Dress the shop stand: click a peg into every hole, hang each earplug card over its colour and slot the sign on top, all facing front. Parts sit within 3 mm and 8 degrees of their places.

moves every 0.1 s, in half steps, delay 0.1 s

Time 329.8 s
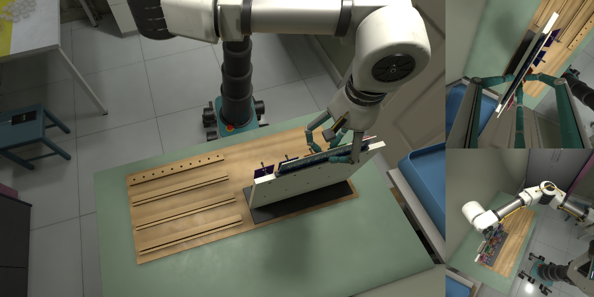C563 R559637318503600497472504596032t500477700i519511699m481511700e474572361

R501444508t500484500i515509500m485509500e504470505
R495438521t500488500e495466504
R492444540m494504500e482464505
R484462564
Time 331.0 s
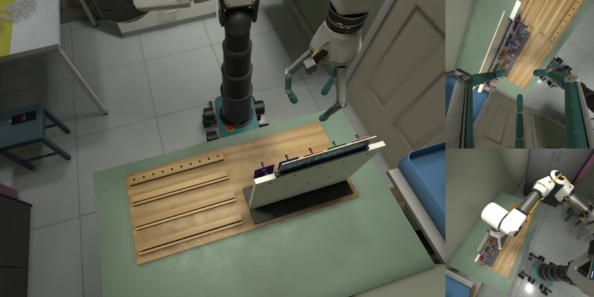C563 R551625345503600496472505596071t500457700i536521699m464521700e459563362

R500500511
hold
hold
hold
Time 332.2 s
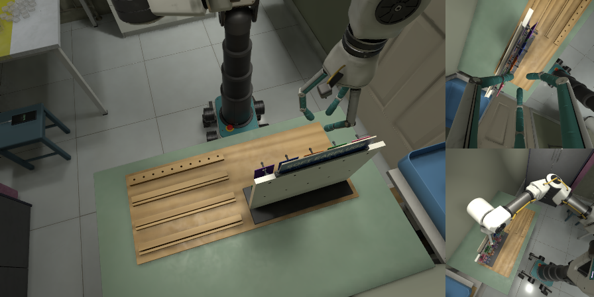C563 R556625328501600500472501596031t500478700i519511699m481511700e471565362

R522520434501500502500t500505499i497499499m504498499
R514534458t500501500i498499500m501500500
R505546481
R502548495
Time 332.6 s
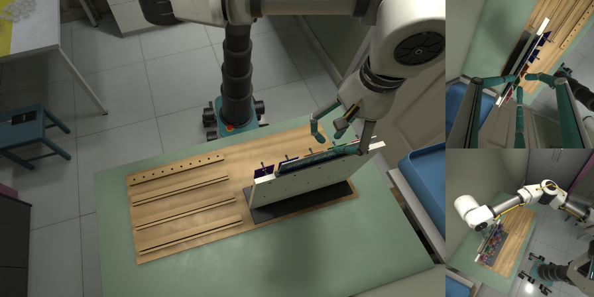C563 R559630319500600501472499596026t500481700i517510699m483510699e478568363

R503542501
R503534503
R503522503
hold
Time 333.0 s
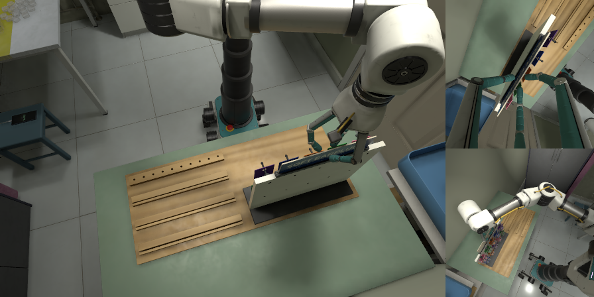C563 R559637318500600500472500596027t500481700i517510699m483510700e478572362

R501500504
hold
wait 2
Rt500506500i496498500m504497500
hold
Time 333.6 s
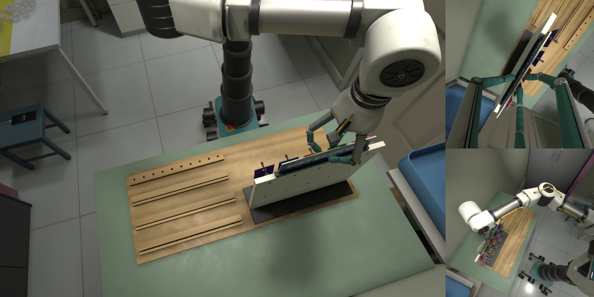C563 R559637318500600500472500596024t500482700i517509699m484510700e478572362

Rt500506500i496498500m505497500
Rt500506500i496498500m505497500
Rt500506500i496498500m505497500
Rt500506500i496498500m505497500
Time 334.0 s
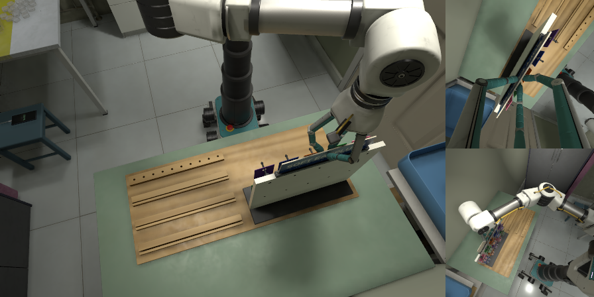C563 R559637318500600500472500596009t500491700i511506699m490506700e478572362

Rt500506500i496497500m505497500
Rt500501499i496497500m500500499
Rt500500499i495497500m499500499
Ri495496499
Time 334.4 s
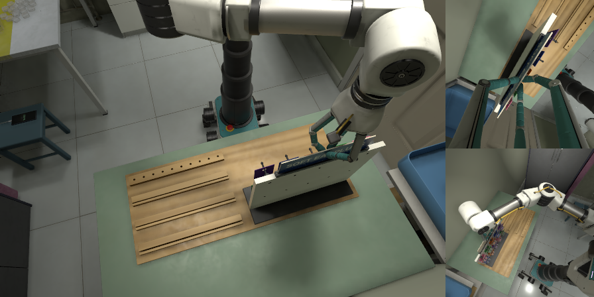C563 R559637318500600500472500596005t500491700i507505700m492506699e478572362

Rt500503499i498498499m501498500
Rt500509497i494495497m508495497
Rt500514495i488491494m514491494
Rt500515494i485489492m515490493
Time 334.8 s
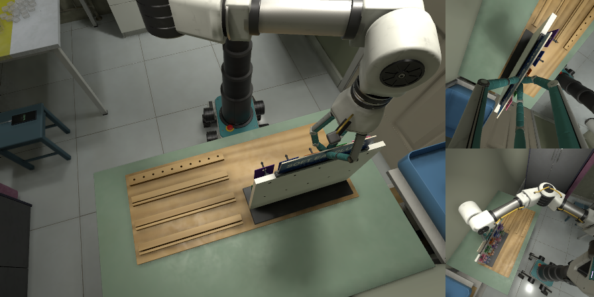C563 R559637318500600500472500596001t500493699i505504699m495505698e478572362

Rm513490494
Rm512490494
Ri487488493
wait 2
R501490504
R501480504
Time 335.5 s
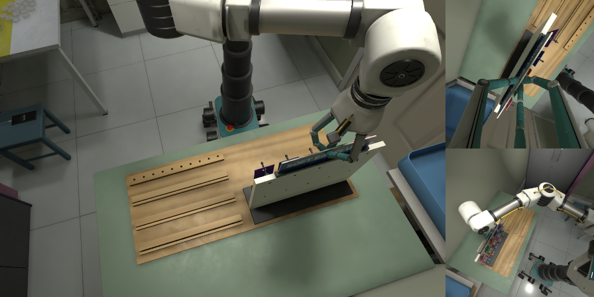C563 R559637318500600500472500596000t500493699i504504699m495504698e478572362

R501466504i488487493m511489494
R501460504
R501458504e510472505
R503462503500502500500e508476505
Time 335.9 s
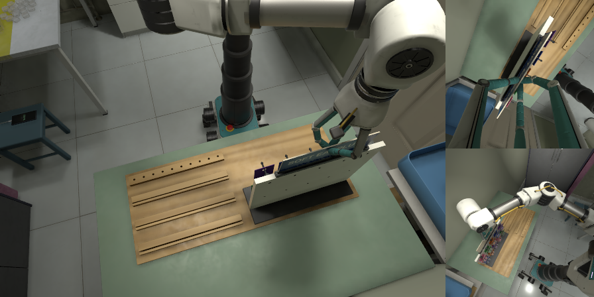C563 R559631318500600500472500596000t500493699i504504699m495504698e478569362

R503472501500514500500
R501484504500530500500
R501494504501552502500
R501498502501572502500i488487493m510489494
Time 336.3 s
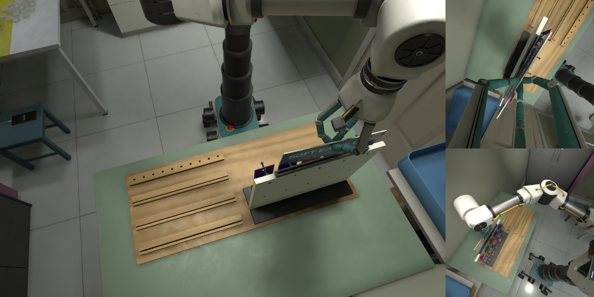C563 R559628318500600500486500599000t500493699i504504699m495504698e479567363

R501498502500590500500e503492501
R501498504500606500500
R501498504500618500500
R501498504500628500500i489487493m509489495e503486503
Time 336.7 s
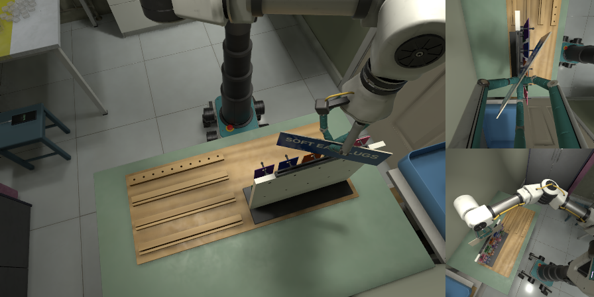C563 R559628318500600500542500591000t500493699i504503699m495503698e479565363

R503498503500632500500
R503498503501636502500
R501498504501636502500i485491493m514492494e506488504
R501498502501638502500
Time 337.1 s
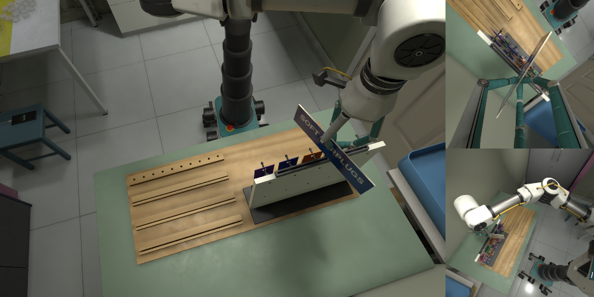C563 R559628319500600500593500536000t500493699i504503698m495503698e479563364

R501496502500638500500
R501496502500638500500e502482506
R501498504500634500500
R501498504500630500500
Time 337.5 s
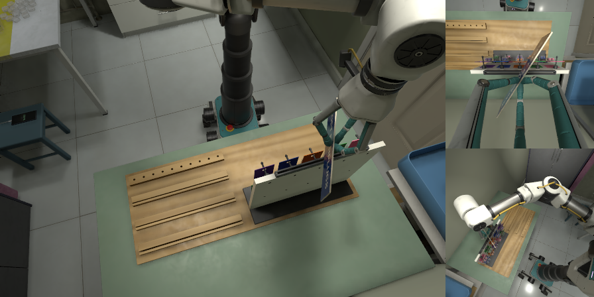C563 R559628318500600500591500458000t500493699i504504699m495504698e479560365

R503498503500620500500
R503498503500608500500e506486504
R503500501500586500500
R504502500499564503500i486489493
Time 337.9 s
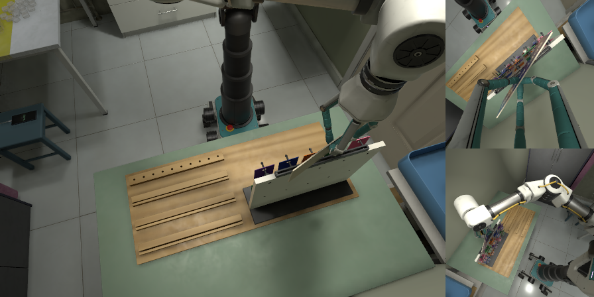C563 R559628318500600500547500412000t500493699i504504699m495504698e479557365

R506504500496542506500
R508504499492526512500
R509502501
hold
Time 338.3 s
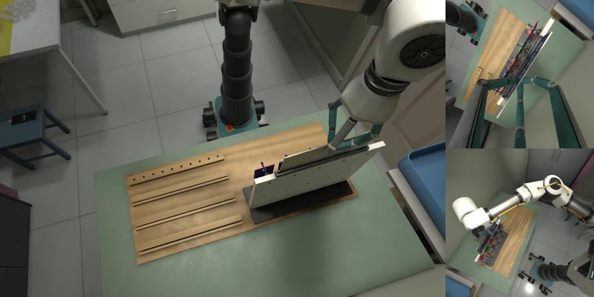C563 R560629317496600497529499404000t500493699i504504699m495504698e483556366

hold
R501498502498500501500
hold
hold
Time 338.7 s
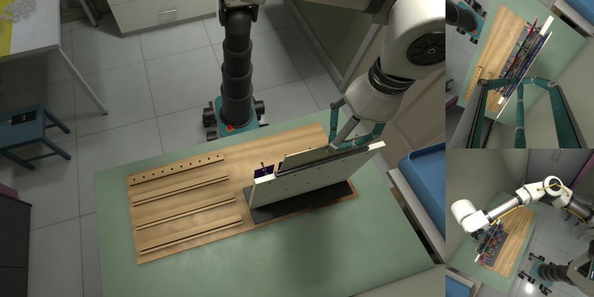C563 R560629317495600497528498404000t500493699i504504699m495504698e483556366

R501498504
hold
hold
R502504506
R503510507
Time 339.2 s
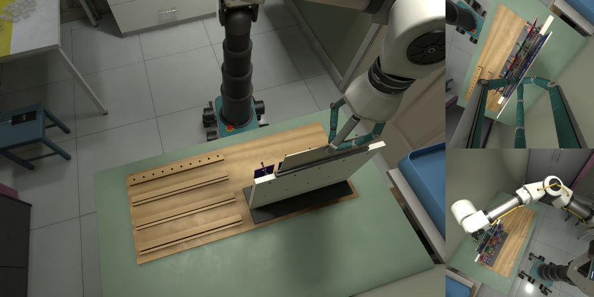C563 R560629317495600496529498404000t500493699i504504699m495504698e483556366

R504514509
R503514507
R503512507
R502508506
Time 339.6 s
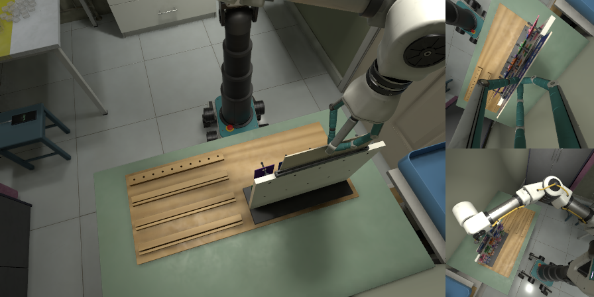C563 R560632318495600496529498404000t500493699i504504699m495504698e483557366

R501506504
hold
R503502501
R502500499
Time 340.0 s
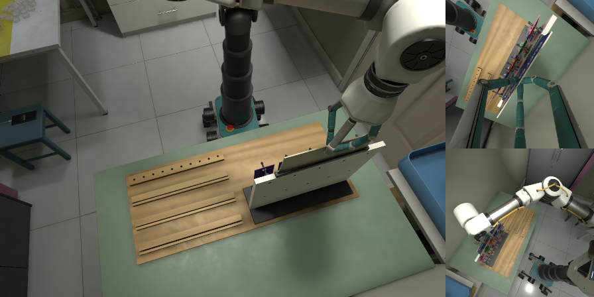C563 R560633318495600496529498404000t500493699i504504699m495504698e483558366

hold
R503500501
R503502501
R501504504501500497500
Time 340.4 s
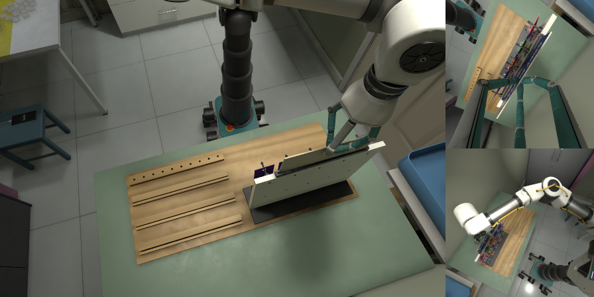C563 R560633318495600496529498404000t500493699i504504699m495504698e483558366

R500506504
R497506503502500495500
R497506503
R496506501502500495500
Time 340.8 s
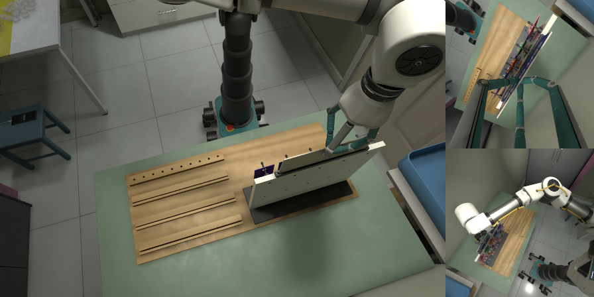C563 R560635318497600497529498404000t500493699i504504699m495504698e481559365

R499506503500500496500
R499504503500500496500
hold
hold
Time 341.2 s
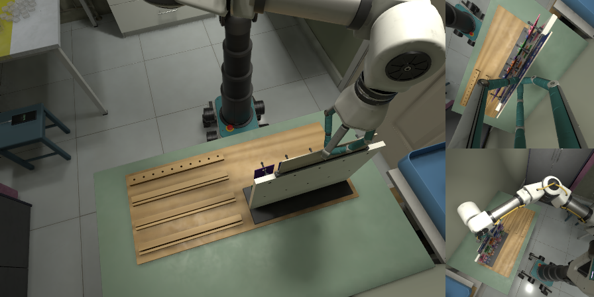C563 R559636318499600498529498404000t500493699i504504699m495504698e479560364

hold
hold
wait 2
R503502501503500501500t500511496i489492495m510493496
R504504499507500502500t500509497i492494496m507495497
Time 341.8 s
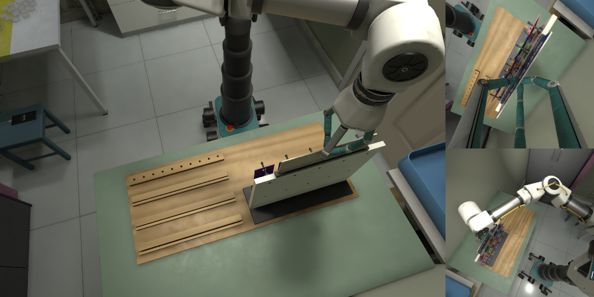C563 R559636318500600498528498404000t500493699i504504699m495504698e479560364

R503508497510500503500t500507498i494495497m505496498
R505506496510500503500t500506498i495495498m504496498
R504504499t500505498i496496498m503497498
Ri497496498m502497499
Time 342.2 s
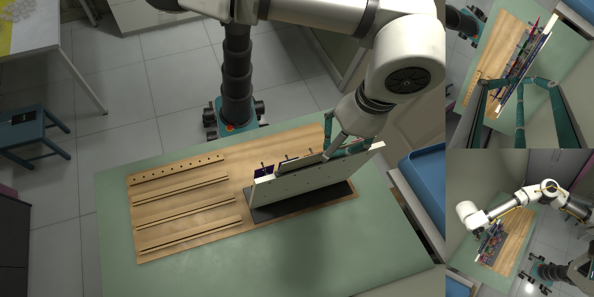C563 R560637317498600504528504404001t500493699i504504699m495504698e483562365

Rt500505499
Rt500504499i498497499m502498500
Rm501498500
hold
Rt500503499i499498499m500498499
Rt500497500i505501500m496501500
Rt500490500i510504501m491504501
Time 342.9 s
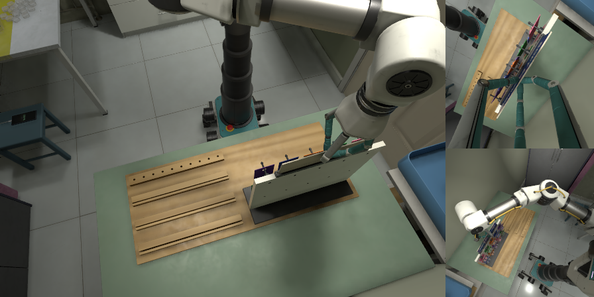C563 R559637317498600504528504404003t500491700i506505699m493505699e483563365

Rt500489500i512505501m489505501
Rt500492500
hold
hold
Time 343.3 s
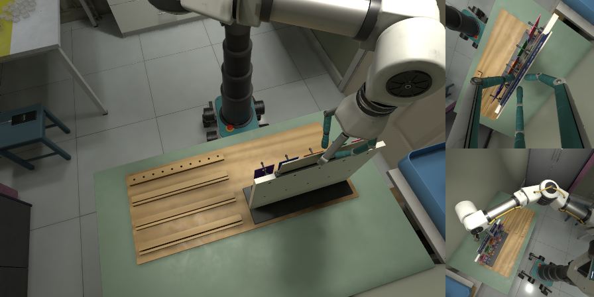C563 R560638317498600504528504404027t500480700i517510700m483510700e483563365

hold
hold
hold
hold
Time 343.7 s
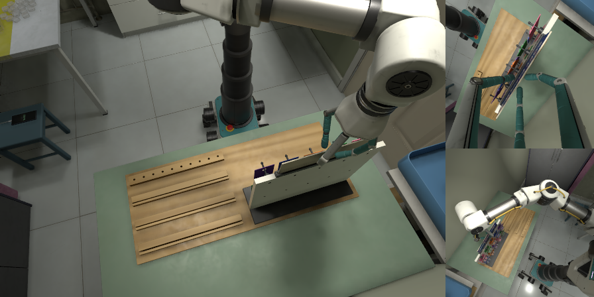C563 R560638317498600504528504404027t500480700i517510700m482510700e483563365

hold
R501490502t500495500i505503500m496503500e506490504
R501480504t500489500i509506500m491505500e506488504
R501460504t500485500i513508500m487508500e507478508
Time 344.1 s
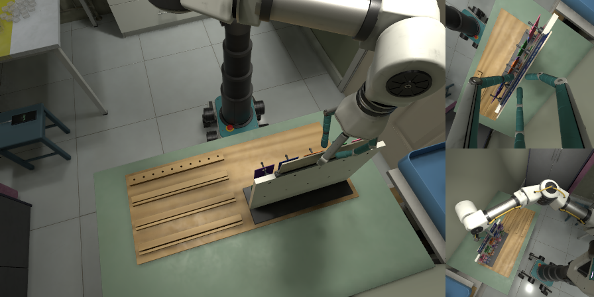C563 R559636317498600504528504404038t500475700i522513700m478513700e483561365

R501444508t500483500i514508500m485508500e503478507
R495438521i510506500m489506500e490468508
R492444540
R484462564m498501500
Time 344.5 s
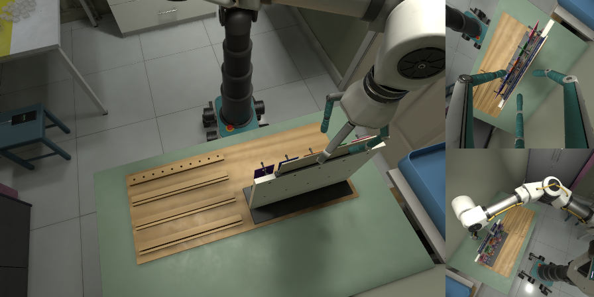C563 R559628320498600504529504404071t500458700i536521700m464521700e482556366

R478478581i501500500
R475490595
R473496598
R476498593e446478504
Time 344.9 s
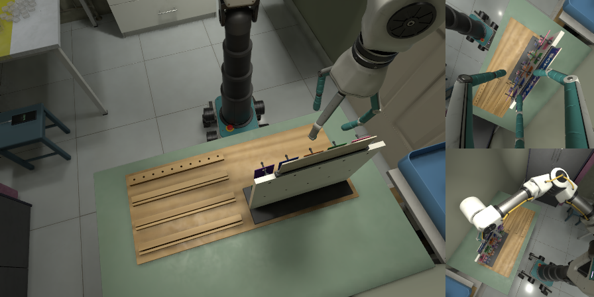C563 R555625334498600503528503404071t500458700i536521700m463521700e470551366

R480498581e457480506
R487498561
R492498541
R498498522
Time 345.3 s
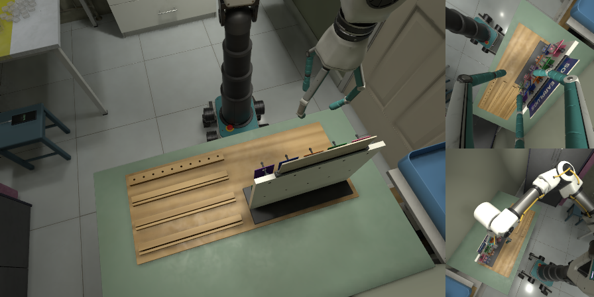C563 R551625345498600503528504404071t500458700i536521700m463521700e464548367

hold
hold
hold
hold
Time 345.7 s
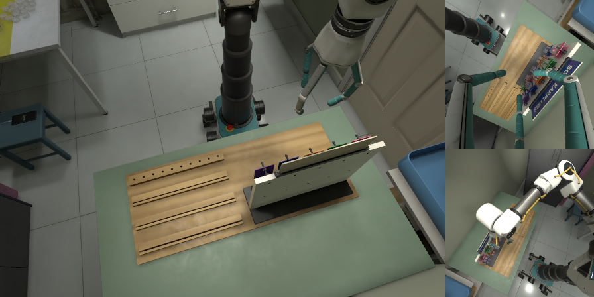C563 R551625346498600504528504404071t500458700i536521700m463521700e464548367

R501498504
hold
hold
hold
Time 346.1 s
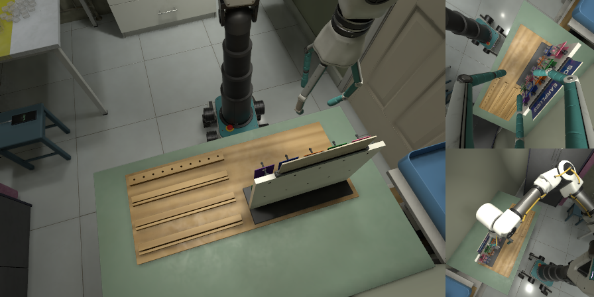C563 R551625346498600504528504404071t500458700i536521700m463521700e464548367

hold
hold
hold
hold
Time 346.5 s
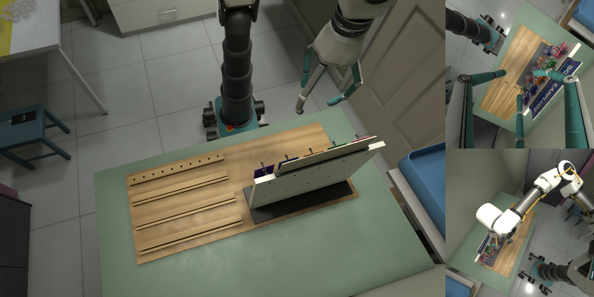C563 R551625346498600504528504404071t500458700i536521700m463521700e464548367

done
